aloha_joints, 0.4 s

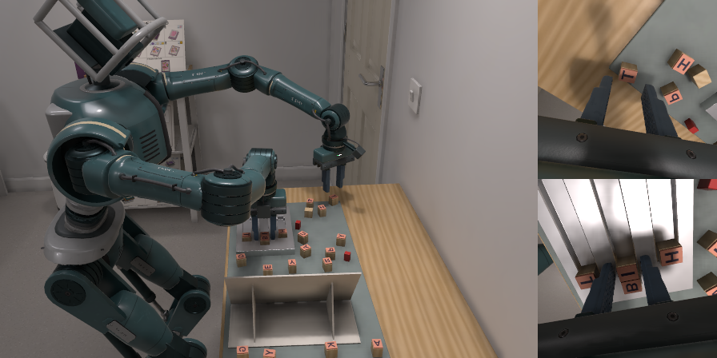R joints 92 33 -105 112 -94 76 -9, 391 -95 40, 0 0 -100, 100 -1 0, 31. L joints 99 8 -120 53 -65 73 -24, 595 88 69, 1 0 -100, -89 -46 -1, 36. Torso joints 343. Base. Camera 373 -1108 751, 3 88 -48, 100 -5 -3
[1.723, 0.142, -2.089, 0.926, -1.142, 1.278, -0.417, 0.33, 1.598, 0.567, -1.835, 1.962, -1.645, 1.326, -0.158, 0.28, 0.343, 0.000, 0.000, 0.000]

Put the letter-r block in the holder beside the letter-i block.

[1.723, 0.142, -2.089, 0.926, -1.142, 1.278, -0.417, 0.33, 1.632, 0.576, -1.807, 1.975, -1.603, 1.360, -0.162, 0.28, 0.343, 0.000, 0.000, 0.000]
